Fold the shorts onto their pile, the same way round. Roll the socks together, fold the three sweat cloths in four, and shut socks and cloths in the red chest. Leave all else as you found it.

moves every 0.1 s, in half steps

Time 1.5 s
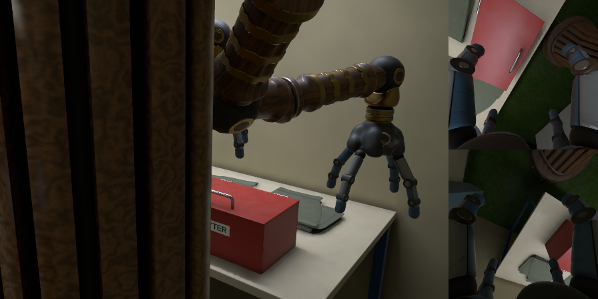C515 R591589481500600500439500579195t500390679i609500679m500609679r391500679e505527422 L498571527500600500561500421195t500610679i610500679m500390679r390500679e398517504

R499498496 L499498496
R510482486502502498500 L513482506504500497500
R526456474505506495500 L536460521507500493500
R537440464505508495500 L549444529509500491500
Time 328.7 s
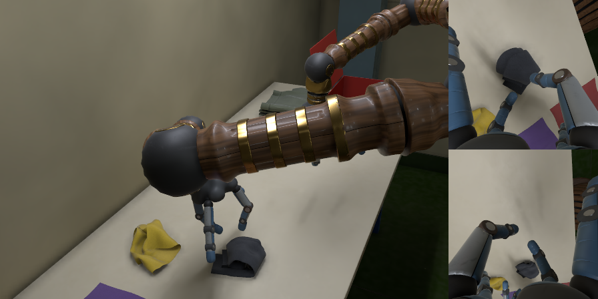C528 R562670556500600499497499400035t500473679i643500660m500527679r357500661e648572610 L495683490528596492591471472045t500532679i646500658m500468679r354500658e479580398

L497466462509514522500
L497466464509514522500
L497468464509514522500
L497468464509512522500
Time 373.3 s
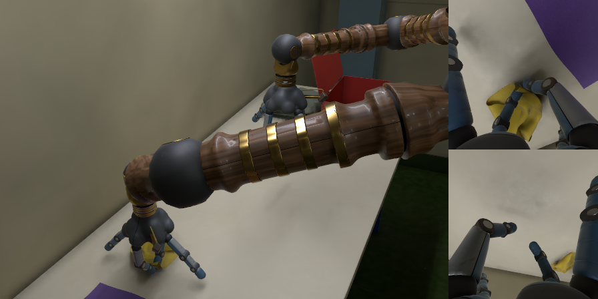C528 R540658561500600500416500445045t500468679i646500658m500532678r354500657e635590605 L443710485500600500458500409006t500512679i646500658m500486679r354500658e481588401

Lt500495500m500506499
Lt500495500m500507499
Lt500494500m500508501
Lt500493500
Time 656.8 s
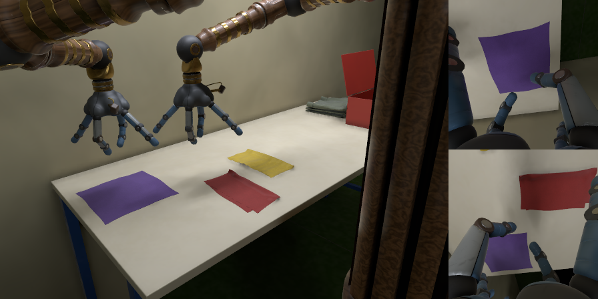C522 R472588508501600500482500402047t500466679i646500657m500533679r354500657e563483549 L406588490500600500479500402047t500533679i646500658m500466679r357500660e409501387

R429502518501470502500e445508475 L444504458500468500500
R431504515501470502500e444510473 L447506459500470500500
R435512509501470502500 L462510465500470500500
R435516505501470502500 L479514474501468502500
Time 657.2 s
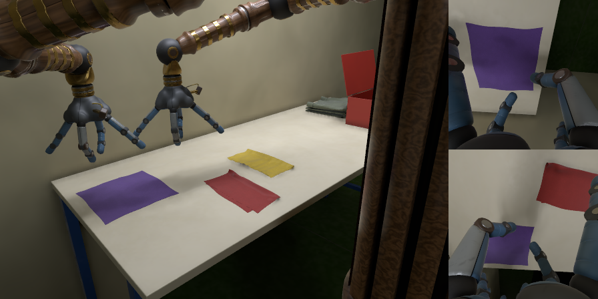C522 R456590511501600499506499400047t500466679i646500657m500533679r354500657e551485544 L396591482501600500504500400047t500533679i646500658m500466679r357500660e408503379

R438520501501470502500 L485520480499468503500e502510495
R437522499501470504500 L485520480498470501500
R437522499501470504500 L485520480500470500500
R437520499501468504500 L485520478500468500500
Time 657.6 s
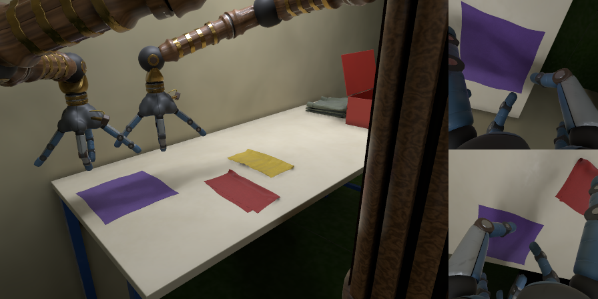C522 R441595511501600499530499405047t500466679i646500657m500533679r354500657e539490535 L392596477500600500528500404047t500533679i646500658m500466679r357500660e408505376

R437520499501468502500e441522448 L485520478500468500500
R442518500503472501500 L485518480501472502500
R465512499503484503500 L493510488501484502500
L500502496500494500500
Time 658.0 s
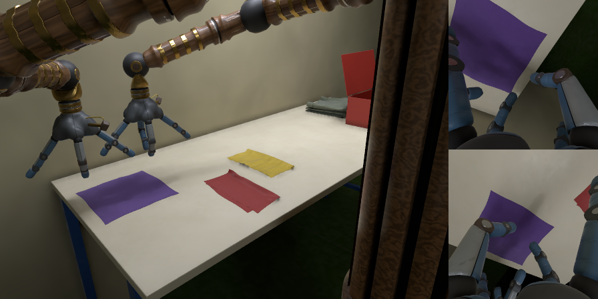C522 R430599511501600500546500411047t500466679i646500657m500533679r354500657e528494526 L389599474500600500544500410047t500533679i646500658m500466679r357500660e409509372

hold
hold
hold
L502498499
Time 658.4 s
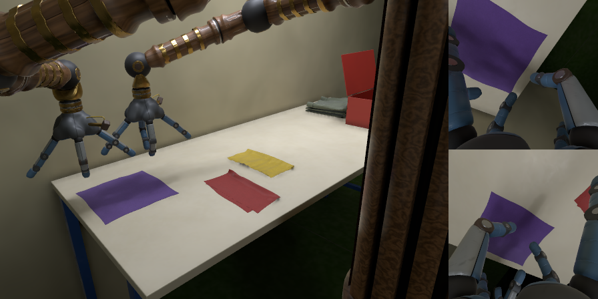C522 R431599511500600500545500411047t500466679i646500657m500533679r354500657e529494526 L389599474500600500544500410047t500533679i646500658m500466679r357500660e409509372

R504498499 L504496500
R505498502
hold
hold
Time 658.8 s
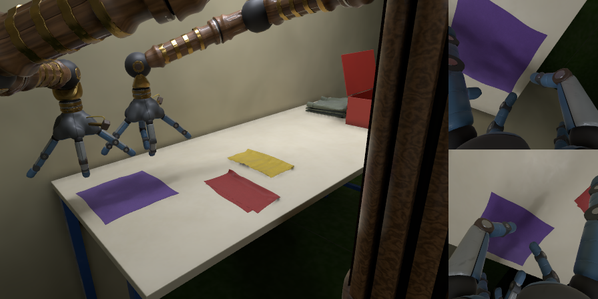C522 R431599512500600501545500411047t500466679i646500657m500533679r354500657e529494527 L389599474500600500544500410047t500533679i646500658m500466679r357500660e409509372

R504498499
hold
R504510499 L504512500
R504534500 L508534503e507516519
R503552503 L509550505e510522524
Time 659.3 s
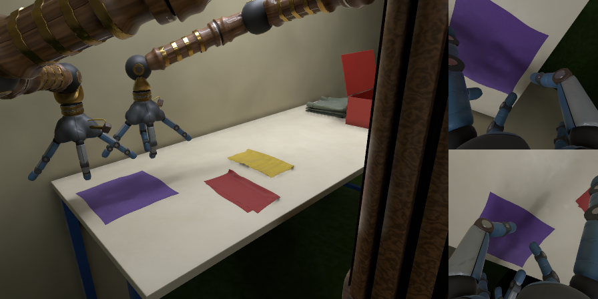C522 R431603511500600501545500411047t500466679i646500657m500533679r354500657e529496526 L390603474501600500544500410047t500533679i646500658m500466679r357500660e410510373

R503554503 L507554506
R505554502 L509554507
R504554500 L509552505
R504554500e487536473 L509552505
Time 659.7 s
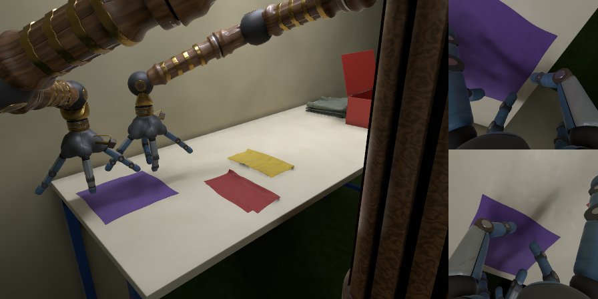C522 R431615512501600500545500411047t500466679i646500657m500533679r354500657e527504522 L391615476501600500544499410047t500533679i646500658m500466679r357500660e412517377

R505554502e484532472 L509554505
R503544503 L508544503
R504528499 L504526500
R504516500 L502514499
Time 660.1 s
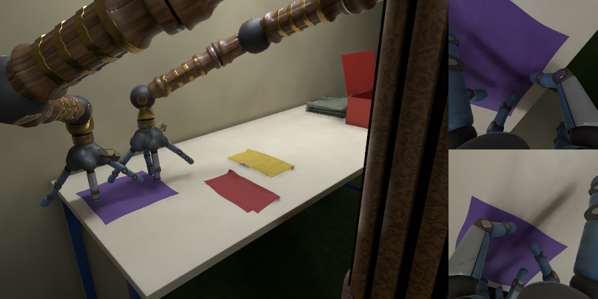C522 R431625512501600500545500411047t500466679i646500657m500533679r354500657e526510518 L392625477501600500544500410047t500533679i646500658m500466679r357500660e415522379

R503512501 L504514500
R502514499 L504514500
R504514499 L502512499e504502516
R504512499 L502508499
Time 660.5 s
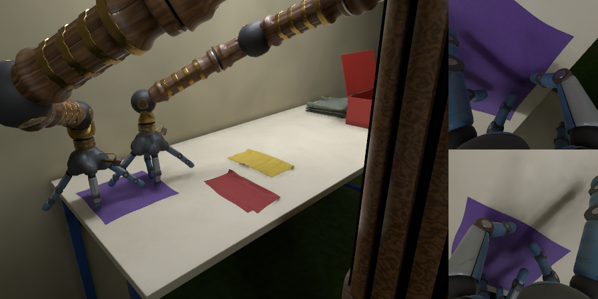C522 R431629513500600500545500411047t500467679i646500657m500533679r354500657e526512517 L392629477501600500544500410047t500533679i646500658m500466679r357500660e416523380

L502502499
hold
Rm501501501
Rt500499501m501502501 Lt500501500
Rt500504501m500496501 Lt500496500m500504500r497500497
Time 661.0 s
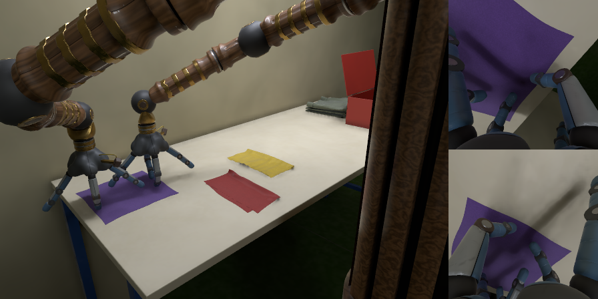C522 R431629513500600501545501411046t500467679i646500657m500533678r354500657e525512516 L392629477500600500544500410047t500533678i646500658m500467678r357500660e416523381

Rt500504500
Rt500505500
Rt500505500m500495500 Lt500496500m500504500
Rm500496500 Lt500496501m500504501
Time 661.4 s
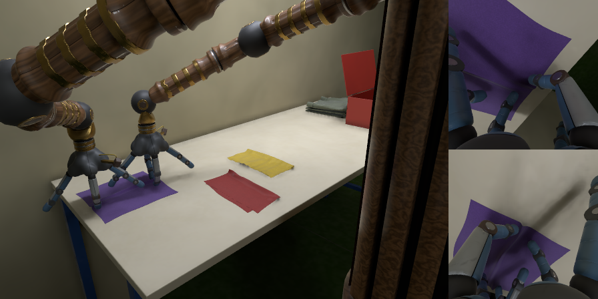C522 R431629513500600501545501411032t500474678i646500657m500526678r354500657e525512516 L392629477500600500544500410036t500527678i646500658m500472678r357500661e416523381

Rt500504500m500496500
Rt500504501m500496501 Lt500496501m500504501
Rt500504501 Lt500495500m500505500
Rt500504501m501497501 Lt500495500m500505500
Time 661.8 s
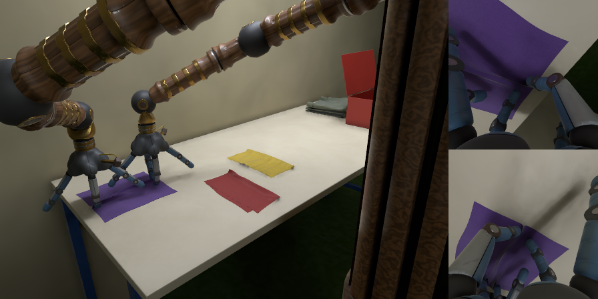C522 R431629513500600501545501411021t500480679i646500657m499521679r354500657e525512516 L392629477500600500544500410024t500521679i646500658m500477679r357500661e416523381

Rt500504500m501496500 Lt500495500m500505500
Rt500505500m500496500 Lt500496500m500505500
Rt500504500m500496500 Lt500496500m500505500
Rt500504501m500496501 Lt500496500m500505500
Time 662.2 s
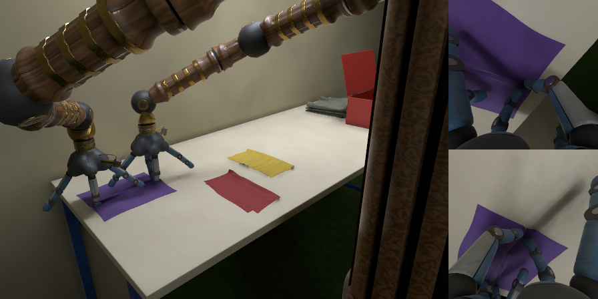C522 R431629513500600501545501411010t500487678i646500657m500516678r354500657e525512516 L392629477500600500544500410012t500515678i646500658m500483678r357500661e416523381

Rt500503501m500497501 Lt500496500m500504500
Rt500503501m500497501 Lt500496500m500504500
Rt500504500m500496500 Lt500496500m500504500
Rt500504500m500496500 Lt500496501m500504501
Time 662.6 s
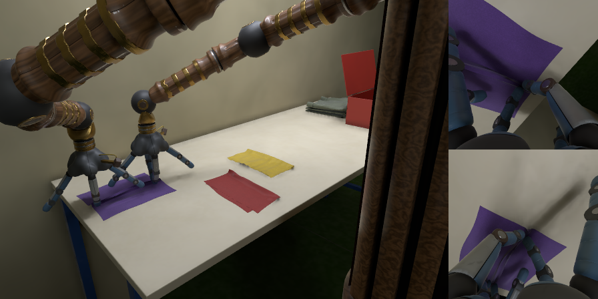C522 R431629513500600501545501411000t500492679i646500657m500511679r354500657e525512516 L392629477500600500544500410002t500510678i646500658m500488678r357500661e416523381

Rt500504500m500496500 Lt500496501m500504501
Rt500503498i499500501m500495497r501500501 Lt500496500m500504500
Rt500512492i494500505m500482489r506500505 Lt500494500m500507501
Rt500520487i493500506m500472481r507500506 Lt500494497i499500501m500509496r497500497
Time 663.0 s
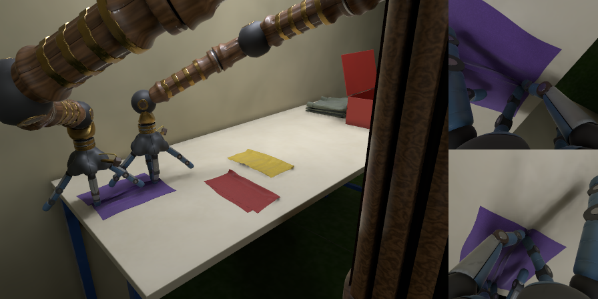C522 R431629513500600501545501411000t500492679i643500660m500511679r356500659e525512516 L392628477500600500544500410000t500509682i646500658m500491681r357500661e416523381

Rt500523485i492500506m500469478r508500506 Lt500484491i496500504m500521487r500500499
Ri492500506r508500506 Lt500474484i493500506m500533478r504500503
Ri492500506r508500506 Lt500472482i491500507m500536475r507500505
Ri492500505r508500505 Li490500508m500536476r506500505
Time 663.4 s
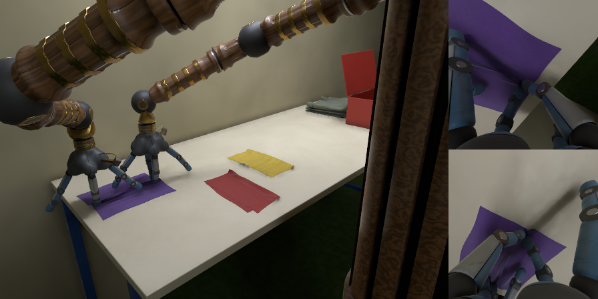C522 R431629513500600501545501411000t500492679i634500667m500511679r366500667e525512516 L392628477500600500544500410000t500509681i636500666m500492681r367500668e416523381

Ri492500505r508500505 Li493500505r504500503
Ri492500505r508500505 Li497500502r501500501
Ri492500505r508500505 Li498500501m500535475r502500501
Ri491500505r508500505 Li497500502
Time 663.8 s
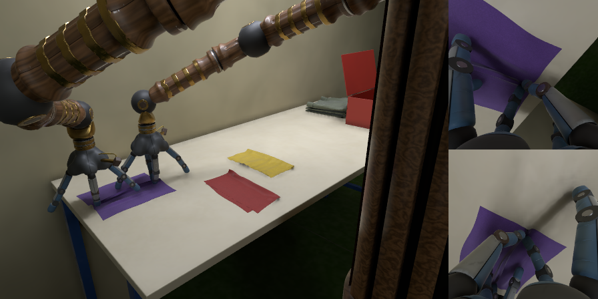C522 R431629513500600501545501411000t500492679i624500673m500511679r375500672e525512516 L392628477500600500544500410000t500509681i630500670m500492681r371500671e416523381

Ri491500504r509500504 Li495500503
Ri493500503r507500504 Li495500503
Ri495500502r506500503 Li497500502
Li497500501
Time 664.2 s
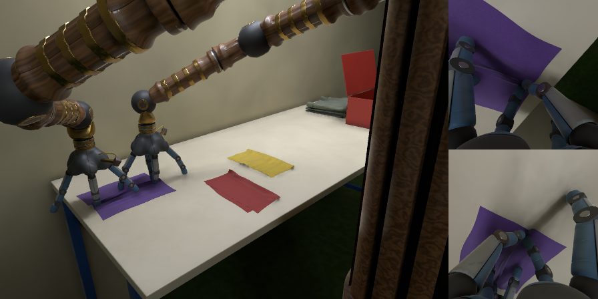C522 R431629513500600501545501411000t500492679i616500676m500511679r383500677e525512516 L392628477500600500544500410000t500509681i626500673m500492681r375500674e416523381

Li498500501
hold
Li496500502
Li497500501
Li497500501
Li497500501
Li496500502
Li496500502
hold
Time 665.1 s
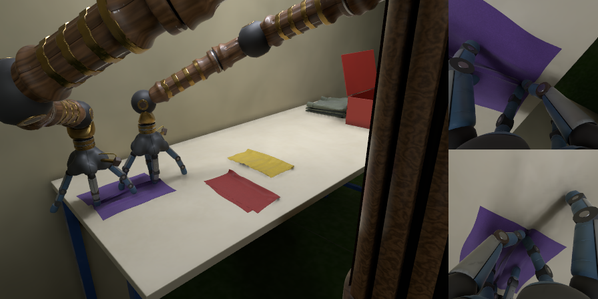C522 R431629513500600501545501411000t500492679i616500677m500511679r384500677e525512516 L392628477500600500544500410000t500509681i617500677m500492681r376500674e416523381

hold
Li499500500
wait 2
R504494499 L504496499
R506484498 L504486499
R504476499 L504478499
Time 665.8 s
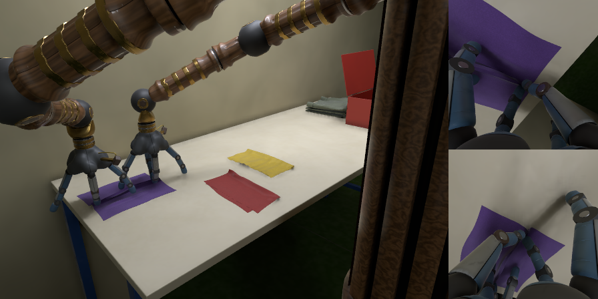C522 R431627513500600501545501411000t500492679i616500677m500511679r384500677e526512517 L392627477500600500544500410000t500509681i615500677m500492681r376500674e415522380

R504472500 L504474499
R504474500 L504474500
R504476499 L504474500
R502476499 L502476499
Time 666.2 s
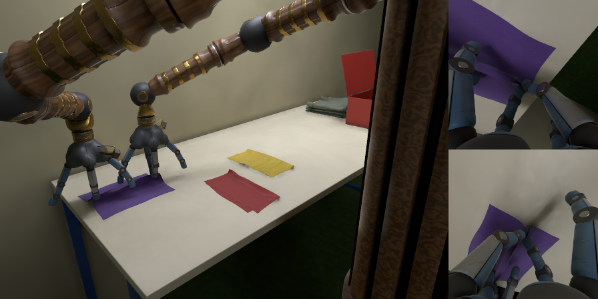C522 R431622512500600501545501411000t500492679i616500677m500511679r384500677e527509520 L392621477500600500544500410000t500509681i615500677m500492681r376500674e414520379

R503478501 L502478499
R504486499 L502486499
R504494499
Re490500491
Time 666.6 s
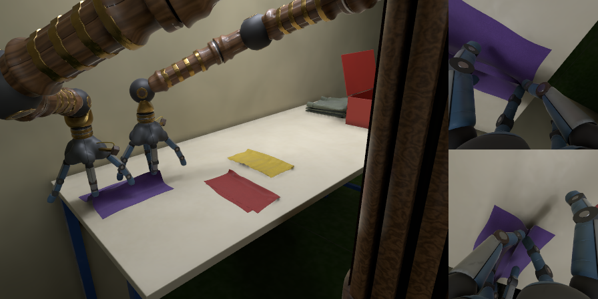C522 R431620513500600501545500411000t500492679i616500677m500511679r384500677e527507521 L392619477500600500544500410000t500509681i615500677m500492681r376500674e414519378

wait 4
R504498500
hold
R504498500
hold
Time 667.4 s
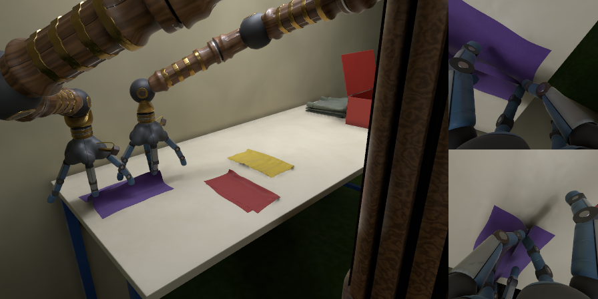C522 R431620513500600501545500411000t500492679i616500677m500511679r384500677e527506521 L392619477500600500544500410000t500509681i615500677m500492681r376500674e414519378

hold
R504474500 L504474499e495484509
R504452500 L504452499e489472504
R502442499 L502442499
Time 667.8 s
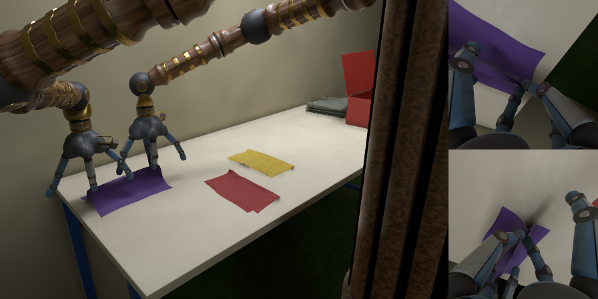C522 R432613513500600501545501411000t500492679i615500677m500511679r385500677e528503523 L392613476500600500544500410000t500509681i615500677m500492681r376500674e412516377

R503446497 L504444500
R502446499 L504446500
R504450500e498474505 L502448499
R506454498 L505456496
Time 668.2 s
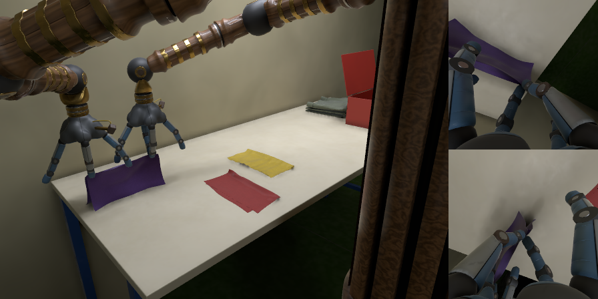C522 R432602513500600501545501411000t500492679i615500677m500511679r385500677e529496527 L392601477500600500544500410000t500509681i615500677m500492681r376500674e410511375

R508462493 L508462493
R511468489 L512466491
R512468491 L510468494e494482502
R509480494 L509482494
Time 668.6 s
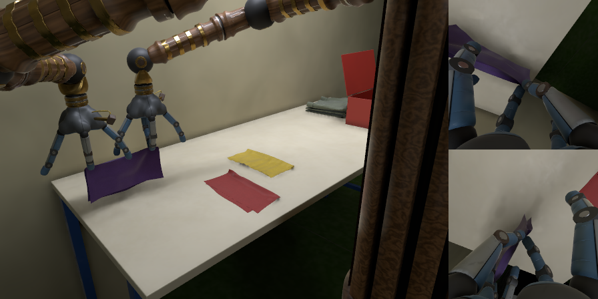C522 R433595511500600501545501411000t500492679i615500677m500511679r385500677e531492529 L394595475500600500544500410000t500509681i615500677m500492681r376500674e409507372

L504492499
hold
L502498499
hold
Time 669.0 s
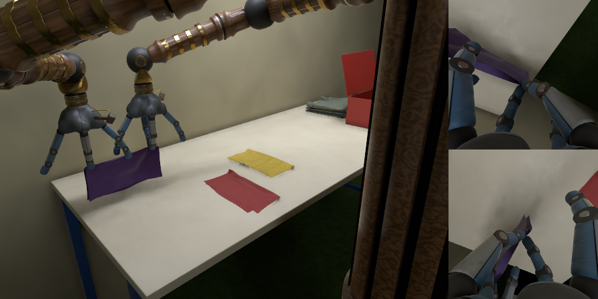C522 R433595511500600501545500411000t500492679i615500677m500511679r385500677e531492529 L394595475500600500544500410000t500509681i615500677m500492681r376500674e408507372

L504498499
hold
hold
R510508494 L510510494
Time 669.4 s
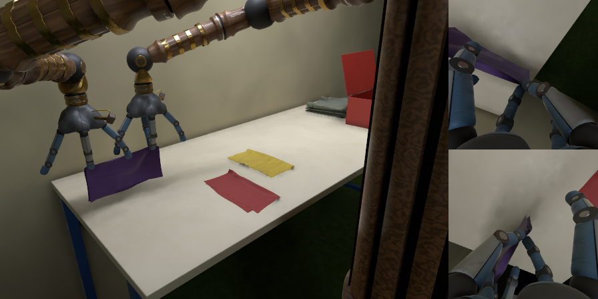C522 R433595511500600501545500411000t500492679i615500677m500511679r385500677e531492529 L394595475500600500544500410000t500509681i615500677m500492681r376500674e408507372

R516520487 L516520485
R519524482 L517524483
R519522482e499510496 L519524482
R522518478501498502500 L524520480503500501500
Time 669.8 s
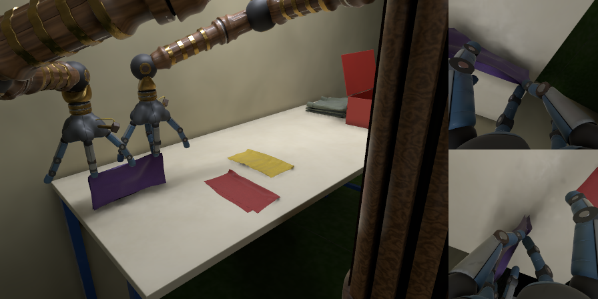C522 R437601507500600501545501411000t500492679i615500677m500511679r385500677e532494530 L397601471500600500544500410000t500509681i615500677m500492681r376500674e409510369

R524514475503498503500 L525514477503500503500
R528514474505500502500 L526512474505500502500
R526514474505500502500 L526514474505500502500e505512470
R526514474503500503500 L524514473505500502500
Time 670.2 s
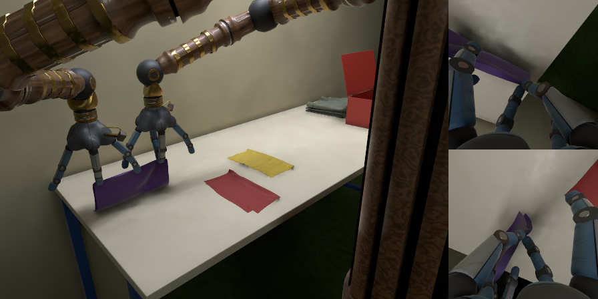C522 R442604501498600504546505411000t500492679i615500677m500510679r385500677e534494531 L402604465498600504544505410000t500509681i615500677m500492681r376500674e410513361

R526514472503500503500 L524514473505500502500
R524514475505500502500 L526514474505500502500
R524516475505500502500e494502496 L526514474505500502500
R526520474508500503500 L524520473508500503500
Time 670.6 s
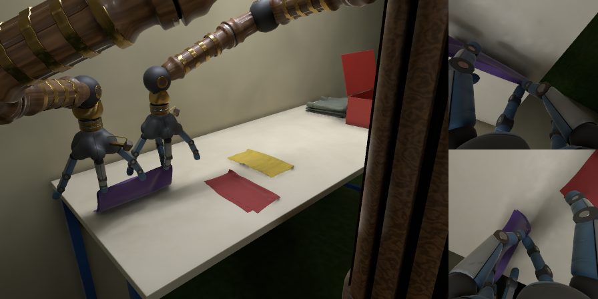C522 R447608496496600508546509412000t500492679i615500677m500510679r385500677e535494532 L407608460496600509544509411000t500509681i615500677m500492681r376500674e412517352

R526522472510500504500 L524524473509500505500e513520462
R526526472510500504500 L526526474511500506500e516520459
R526526472511500506500 L526526474511500506500
R526526474511500506500 L526526474510500504500
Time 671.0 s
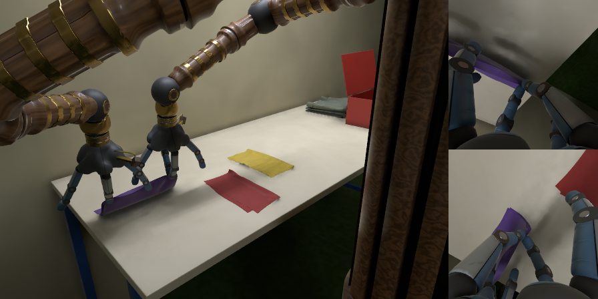C522 R452614490492598517545519413000t500492679i615500677m500510678r385500677e534495531 L412614454492598516543518412000t500509681i615500677m500492681r376500674e416521342

R524526475511500506500 L526526474512500504500
R524526475511500506500 L526526472513500506500
R526526472511500506500 L526526472511500506500
R526528474513500506500 L524524475511500506500
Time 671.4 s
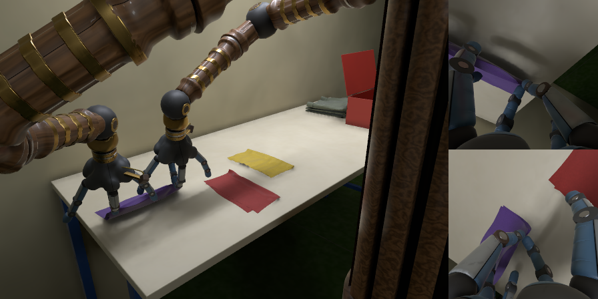C522 R457620485487596525544528415000t500492679i615500677m500510678r385500677e532499528 L417620449488596525542528414000t500509681i615500677m500492681r376500674e422528331

R526528474513500506500 L524526475511500506500
R524526475511500506500e482518477 L526526472511500506500e530522458
R523524476511500506500 L524524475511500506500
R516514485 L516514485508500503500
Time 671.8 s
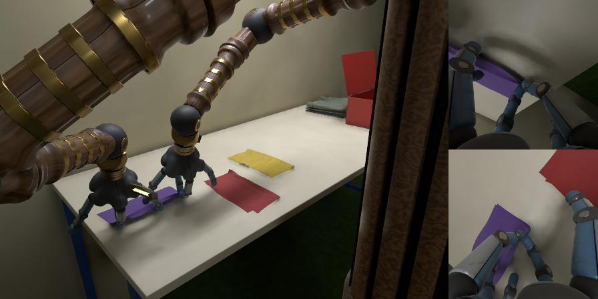C522 R461626480483593533542537417000t500492679i615500677m500510678r385500677e529503524 L422626444484593533541537417000t500509681i616500677m500492681r376500674e429533321

hold
hold
R503500501
hold
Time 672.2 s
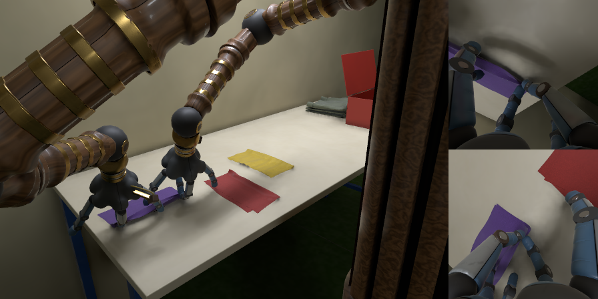C522 R461626480483593533542537417000t500492679i615500677m500510678r385500677e529504524 L422626444484593533541537417000t500509681i616500677m500492681r376500674e430534319

hold
hold
R506494498t500519487i503500499m500473481r497500498 L506494498t500476484i503500499m500531478r496500498
R509490494t500505494i513500494m500489491r485500492 L509490494t500494494i514500493m500513489r492500494
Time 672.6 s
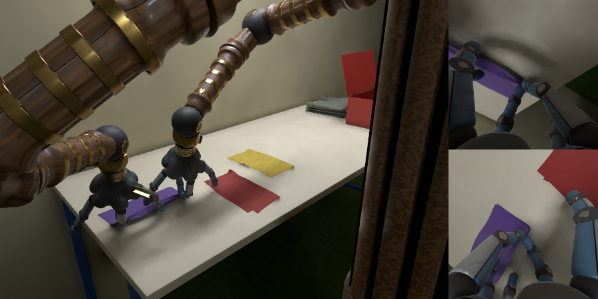C522 R462625479483593533542537417000t500492679i617500676m500510678r383500677e529504524 L422626443484593533541537417000t500509681i617500676m500492681r374500673e430533319

R510488492t500486501i522500487m500508499r476500486 L512488491t500509497i521500487m500491496r485500489
R511488489t500487500i522500486m500515501r478500486 L513486488t500515499i524500484m500480500r488500491
R516484485t500483501i516500489m500518502r484500489 L514484486t500518501i518500487m500480500r487500490
R519482482t500492500i511500492m500512503r490500492 L517482484t500510500i512500491m500486502r490500492
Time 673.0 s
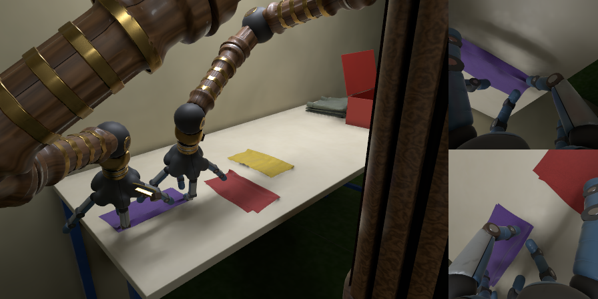C522 R464622477483593533542537417027t500477679i641500662m500523678r359500662e529502524 L425623441484593534541537417030t500525680i642500660m500476679r360500662e431532316

R513488488i507500494m500504501 L513486488m500497500
Lt500499499
R503498501i501500499 Lt500499500
Ri504500496
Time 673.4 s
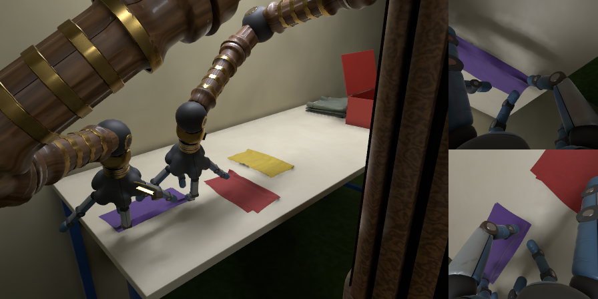C522 R465622476483593533542537417031t500475679i643500661m500525679r354500658e529502524 L425622440484593534541537417031t500525679i646500658m500475679r354500658e432532315

hold
Ri504500496
hold
L504498500
hold
Ri504500496
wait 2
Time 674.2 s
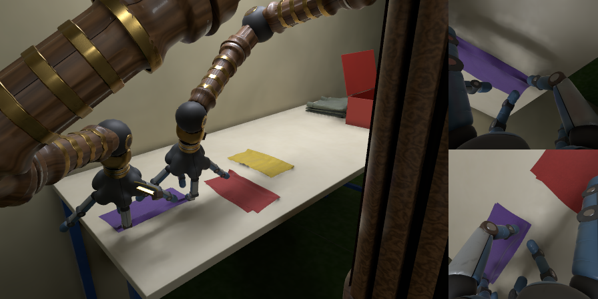C522 R465622476483593533542537417031t500475679i643500660m500525679r354500658e529502525 L426622440484593533541537417030t500525679i646500658m500475679r354500658e432532315

R507480497i503500497 L503480492
R513460495 L505460485
R517452493e499468509 L506452483
R515454494500502500500i503500497 L503452481
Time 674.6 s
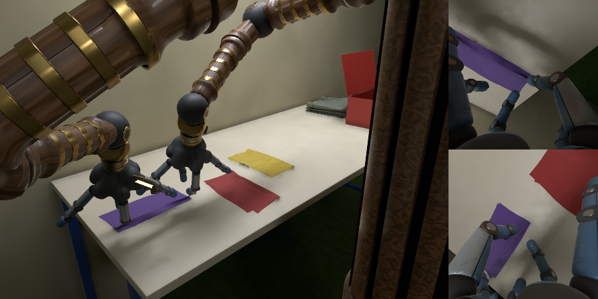C522 R467615475483593533542537417031t500475679i643500661m500525679r354500658e529497526 L426615437483593534541537417030t500525679i646500658m500475679r354500658e431528312

R504462500492512497500 L491454478492500497500
R494468507483522496500 L481456473484500491500e461440511
R488472509481526495500i503500497 L474458472481500490500e459434516
R488472509481526495500 L474458472481500490500
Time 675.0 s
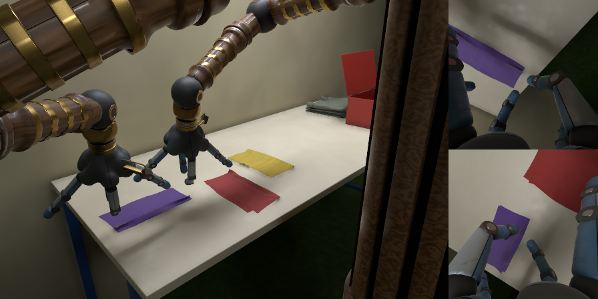C522 R466607475489596526531528409031t500475679i642500661m500525679r354500658e533495530 L422605431488596525543528414030t500525679i646500658m500475679r354500658e425517311

R488470509479526496500 L475458469481500490500
R490470508480526497500i503500497 L476456467482502492500
R490470508481526497500 L474456467482502492500
R490472508481524495500i503500497 L475456469481500490500
